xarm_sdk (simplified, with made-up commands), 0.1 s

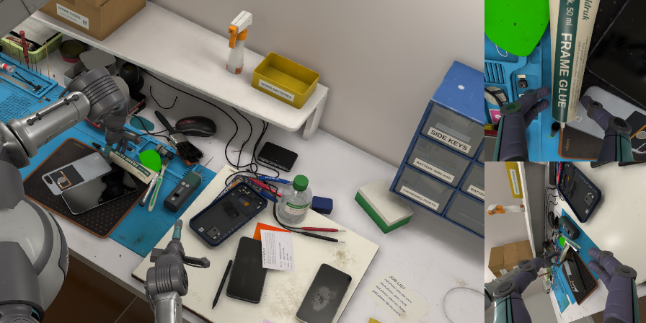R 353 78 146, 37 81 -45, -13 -43 -89, 48, tips 0 -30 96, 8 29 97, -8 29 97. L 298 427 25, 1 0 -100, -73 -68 -1, 33, tips 0 22 96, 8 -22 97, -8 -22 97. Camera 66 -696 1295, 31 60 -74, 94 -31 13
right.set_servo_cartesian([353.2, 78.2, 145.9, -116.8, -3.1, -22.7])
right.set_gripper_position(489)
right.move_thumb(0.0, -30.0, 96.0)
right.move_index(7.6, 29.2, 96.8)
right.move_middle(-7.6, 29.2, 96.8)
left.set_servo_cartesian([298.5, 427.0, 25.3, -179.7, -0.1, -47.3])
left.set_gripper_position(337)
left.move_thumb(0.0, 22.4, 95.9)
left.move_index(7.6, -21.9, 96.6)
left.move_middle(-7.6, -21.9, 96.6)

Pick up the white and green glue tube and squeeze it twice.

right.set_servo_cartesian([351.3, 78.2, 144.5, -115.8, -3.4, -23.3])
right.set_gripper_position(492)
right.move_thumb(0.0, -30.0, 95.7)
right.move_index(7.6, 29.0, 96.1)
right.move_middle(-7.6, 29.0, 96.1)
left.set_servo_cartesian([298.1, 426.9, 24.2, -179.7, -0.2, -47.3])
left.set_gripper_position(251)
left.move_thumb(0.0, 17.5, 95.9)
left.move_index(7.6, -17.0, 96.6)
left.move_middle(-7.6, -17.0, 96.6)
